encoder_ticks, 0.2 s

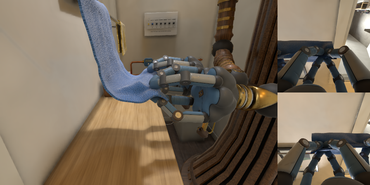R joints -16 -3 -52 88 -103 -67 53, 505 181 1095, 99 3 14, -12 70 70, 8, tips 0 -15 176, 13 -2 175, -1 13 174, -12 3 174. L joints 6 -36 9 113 -24 25 -15, 506 334 1094, 99 3 15, 8 70 -70, 8, tips 0 16 176, 15 4 176, -1 -12 175, -11 -2 174. Torso joints 596. Base. Camera 533 632 1202, 3 -93 -36, -100 -2 -3
1869,2015,1454,3047,880,1284,2649,8,0,-15,176,13,-2,175,-1,13,174,-12,3,174,2117,1633,2147,3329,1770,2335,1872,8,0,16,176,15,4,176,-1,-12,175,-11,-2,174,596,0,0,2048

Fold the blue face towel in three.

1870,2001,1452,3075,937,1292,2605,0,0,-9,172,4,0,169,0,4,169,-4,0,169,2082,1608,2160,3359,1755,2264,1892,0,0,9,172,4,0,169,0,-3,170,-3,0,170,596,0,0,2048
